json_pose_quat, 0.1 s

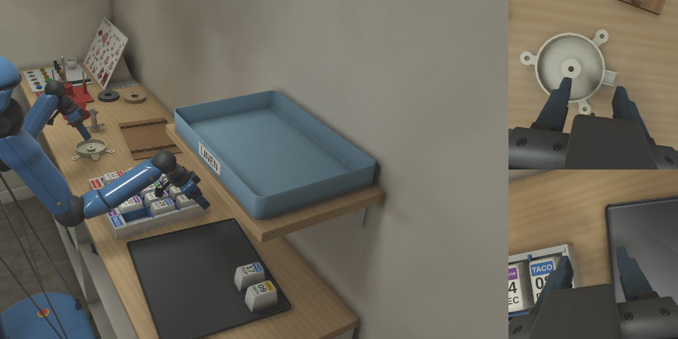R 630 -266 107, 57 -2 -82, -3 -100 0, 58. L 397 350 112, 39 0 -92, 0 -100 0, 55. Base. Camera 21 -1544 1141, 45 71 -54, 86 -51 6
{"right": {"position": [0.630, -0.266, 0.107], "rotation": [0.004, 0.955, -0.016, 0.296], "gripper": 0.058}, "left": {"position": [0.397, 0.350, 0.112], "rotation": [0.001, 0.980, 0.000, 0.199], "gripper": 0.055}, "base": [0.000, 0.000, 0.000]}

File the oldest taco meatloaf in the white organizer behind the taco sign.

{"right": {"position": [0.633, -0.317, 0.106], "rotation": [0.006, 0.955, -0.020, 0.296]}, "left": {"position": [0.398, 0.350, 0.111]}}
